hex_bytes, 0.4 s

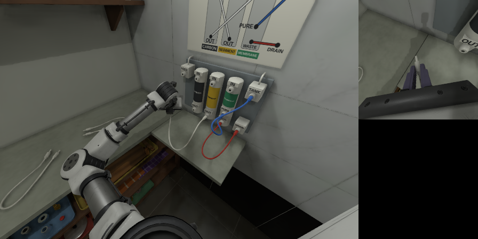R -45 422 564, 0 80 60, 100 -1 1, 12. Base. Head -19 41. Camera 555, 0 66 75, 100 0 0

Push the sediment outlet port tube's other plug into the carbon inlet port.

A129C93C44DD803C58FFF800800800800800
